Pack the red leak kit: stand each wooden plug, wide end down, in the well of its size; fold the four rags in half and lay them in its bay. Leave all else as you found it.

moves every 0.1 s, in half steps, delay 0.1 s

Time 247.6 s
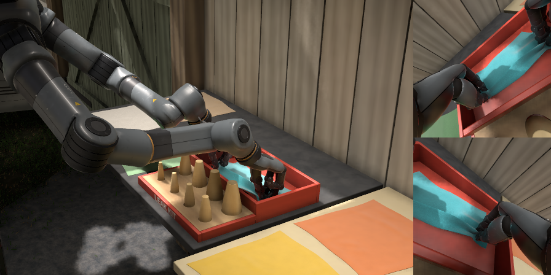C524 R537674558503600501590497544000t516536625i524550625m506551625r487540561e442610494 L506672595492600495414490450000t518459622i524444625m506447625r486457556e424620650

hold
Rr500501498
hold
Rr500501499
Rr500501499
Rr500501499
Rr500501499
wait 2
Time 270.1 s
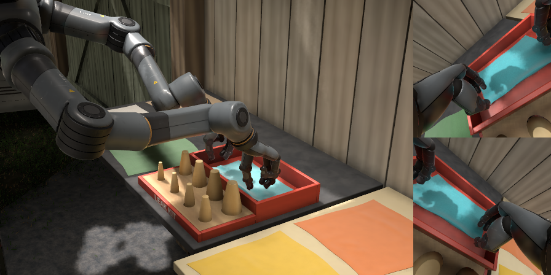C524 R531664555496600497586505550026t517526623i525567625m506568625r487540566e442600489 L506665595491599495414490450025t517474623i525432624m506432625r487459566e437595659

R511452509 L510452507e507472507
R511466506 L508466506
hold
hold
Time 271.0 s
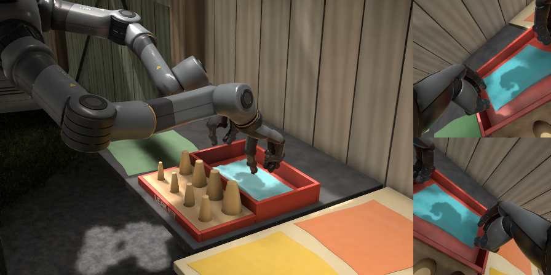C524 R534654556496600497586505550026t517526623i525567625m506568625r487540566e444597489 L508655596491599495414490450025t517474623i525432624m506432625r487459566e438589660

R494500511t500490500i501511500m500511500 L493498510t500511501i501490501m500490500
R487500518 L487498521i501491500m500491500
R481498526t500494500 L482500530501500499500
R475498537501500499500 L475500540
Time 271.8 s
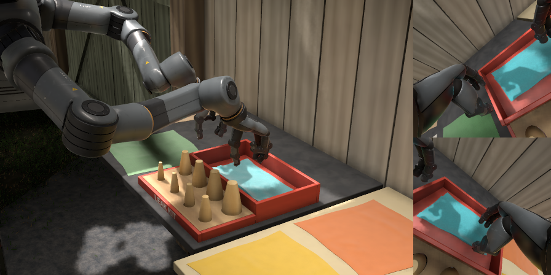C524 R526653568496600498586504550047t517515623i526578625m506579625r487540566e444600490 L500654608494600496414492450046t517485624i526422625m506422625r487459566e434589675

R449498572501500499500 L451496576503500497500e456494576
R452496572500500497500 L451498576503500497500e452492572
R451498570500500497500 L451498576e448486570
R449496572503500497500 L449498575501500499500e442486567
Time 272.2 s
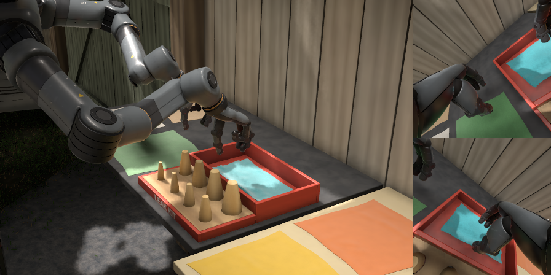C524 R514652585498600498587502550047t517515623i526578625m506579625r487540566e446605495 L489653627497600498413496451046t517485624i526422625m506422625r487459566e424587692

R447498572 L449498575503500497500e438486563
R442500567501502499500 L442502570503502497500e434484559
R437502561 L437504564503502497500e430486554
R429506553501502499500 L430508557501502499500e428486548
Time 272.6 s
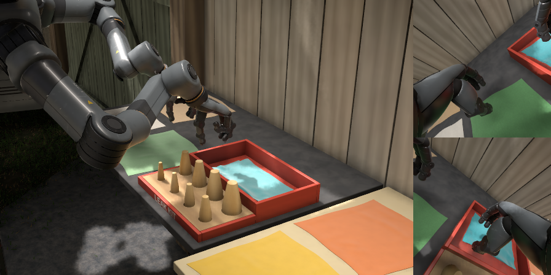C524 R502652600500600500587500549047t517515623i526578625m506579625r487540566e448612502 L477653643499600500413499451046t517485624i526422625m506422625r487459566e411584706

R423510544501504499500 L425512548501502499500
R418514535501504499500 L424514538501502499500
R421514530501502499500 L430516530501504499500
R441514519 L450514519
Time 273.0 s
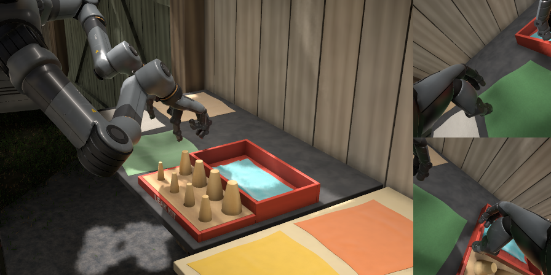C524 R485655609501600501588499547047t517515623i526578625m506579625r487540566e447619508 L461655652502600500412501453046t517485624i526422625m506422625r487459566e395582715

R464514511500502500500 L467514512
R476514509 L477514508
R477512508 L479514506500502500500
R476512506500500500500 L476514503e456546506
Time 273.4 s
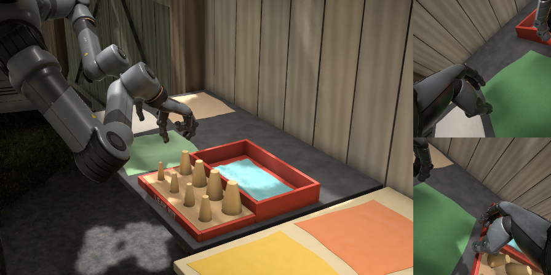C524 R477657612502600501589498546047t517515623i526578625m506579625r487540566e445623510 L454658655502600501411502454046t517485624i526422625m506422625r487459566e387582718

R474516508 L473518509e435578501
R473530509501500499500 L470532515503500500500e439564499
R474542508500502497500 L471544513e463532499
R481544504 L481544504
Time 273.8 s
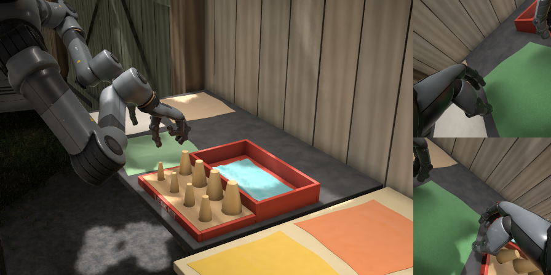C524 R472661614502600501589497546047t517515623i526578625m506579625r487540566e442626511 L449662657502600501411502454046t517485624i526422625m506422625r487459566e376593719

R490538501e492506497 L492538500
R496526498 L496526498
R499514499 L497514500
L499506501
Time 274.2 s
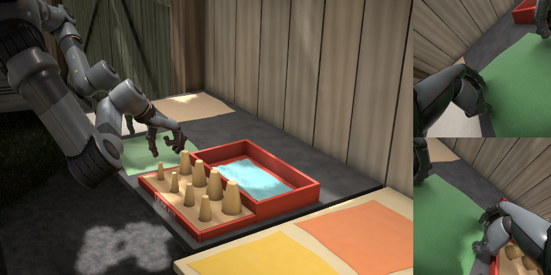C524 R469670614503600501589497545047t517515623i526578625m506579625r487540566e440628511 L446670658502600502411503454046t517485624i526422625m506422625r487459566e374596718

hold
R500500500
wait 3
R500502500
L500502497
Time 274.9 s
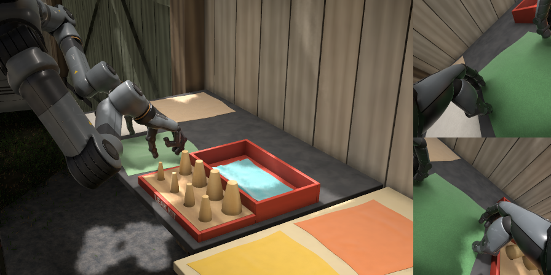C524 R469670614503600501589497545047t517515623i526578625m506579625r487540566e440628511 L446671658502600502411503454046t517485624i526422625m506422625r487459566e374597718

R499506499 L500504497
R499510499 L499506496
R499514499 L497510494
R499516499 L499512493
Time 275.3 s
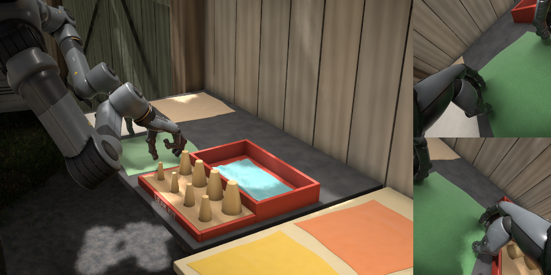C524 R469672614503600501589497545047t517515623i526578625m506579625r487540566e439628511 L446672657502600501411503454046t517485624i526422625m506422625r487459566e374597717

R500516497 L500514494501502499500
R500516497 L499514496
R499514499 L497514497
R500512500 L499510499
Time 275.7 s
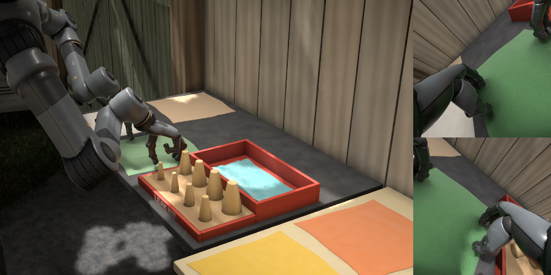C524 R469675613503600501589497545047t517515623i526578625m506579625r487540566e438629510 L446675656503600502411504455046t517485624i526422625m506422625r487459566e375600717

R501508501 L500508500
hold
hold
hold
Lt501500499
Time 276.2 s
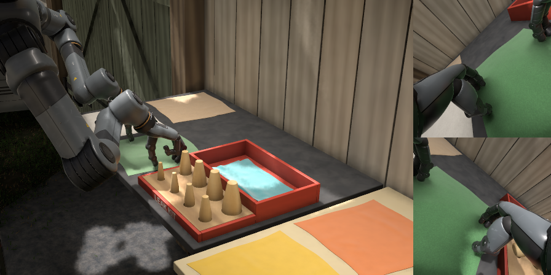C524 R469676613503600501589497545047t516515623i526578625m506579625r487540566e438629511 L446675655503600502411503455046t516485624i526422625m506422625r487459566e375601716

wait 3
R500504500
R500506500 Lt501500501
hold
Rt501500501
Rt502500501
hold
Rt501503500i500497500m500496500 Lt501497500i500503500m500503500
R503506500t501505500i500495500m500494500 L503506503t500495500i500505500m500505500
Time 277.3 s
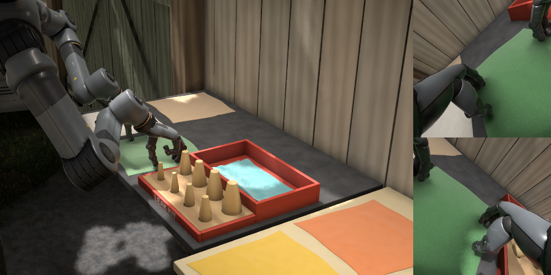C524 R469676614503600501589497545047t516515624i526578625m506579625r487540566e438629511 L446675656503600502411503455046t517485624i526422625m506422625r487459566e375601716

R506506503501500499500i500495500m500494500 L506506503m500505500
R508506503t501505500i500495500m500494500 L508506506i500505500m500506500
R511506503t501502500i500495500m500494500 L510506507i500505500m500505500
R511508503i500495500m500494500 L510506507t501499500i500505500m500506500
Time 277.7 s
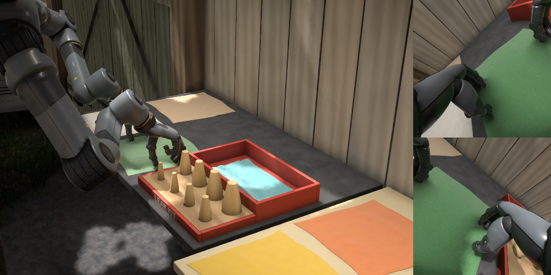C524 R469676614503600502589497545041t516515624i526573625m506572625r487540566e438629511 L446675655503600502411503455041t516485624i526427625m506428625r487459566e375601716

R513508505i499495500m500494500 L510506507i499505500m500506500
R510508505t501503500i499495500m500494500 L511506509i500505500m500506500
R511506503t501503500i499495500m500494500 L511506509t501497500i499505500m500506500
R511506503i499494500m500494500 L510506507t501496500i499505500m500506500
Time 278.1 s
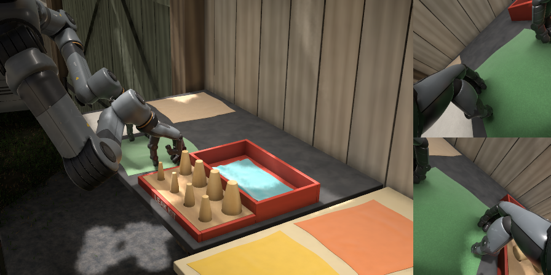C524 R471676614503600502589497545039t516510624i525566625m506564625r487540566e439629512 L447675656502600501411503455039t516490624i525434625m506435625r487459566e375600716

R511506503i499494500m500494500 L510506507t501496500i499506500m500506500
R510506505t501504500i499494500m500494500 L511506509i499506500m500506500
R510506505i499494500m500494500 L511506509500498497500t501495500i499506500m500506500
R511506503i499494499m500494499 L511504509t501495500i499506500m500506500
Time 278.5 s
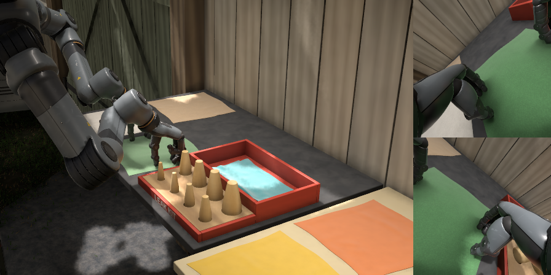C524 R472676615503600501589497545035t516507624i525559625m506557625r487540566e439629512 L448675657502600501411503455036t516494624i525440625m506443625r487459566e376600716

R511506503t501504499i499494499m500493499 L511504509i499506500m500506500
R510506505i499494500 L511504506i499507499m500506499
R510506505t500503500m500496500 L510504505i499507499
Rt500508500i500496499m500499500 L507504504t501489500i500503499m500502499
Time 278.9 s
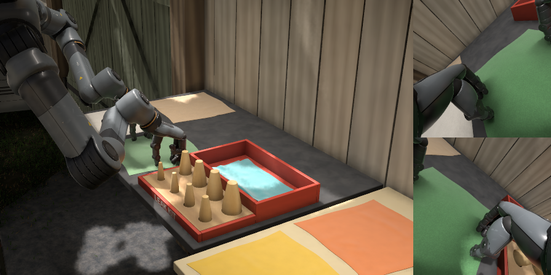C524 R473677616503600501589497545030t516505623i524552625m506549625r487540566e440629513 L450676658503600501411503455029t516495623i524448625m506450625r487459566e376600716

Rt501513500m500498499 Lt501484500i500503499m500503499r500500498
Rt501519500i500497499m500496498r500500497 Lt501482499i500504499m500504498r500500497
Rt501520499i500498499 Lt501483499i500505499m500505499
Rt501518499i500498500r500500497 Lt501487499m500503499r500500497
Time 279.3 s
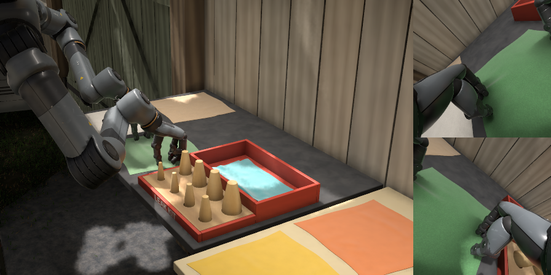C524 R473677616503600501589497545020t516509623i523545623m506546624r487540566e440629513 L450675658503600501411503455016t516486624i523453624m506454623r487459565e376600716

R507506502t501516498r500500497 Lt501490499i500503499r500500497
Rr500500497 Lt501491499
Rt501510499r500500497 Lt501492499r500500497
Rt501508499r500500497
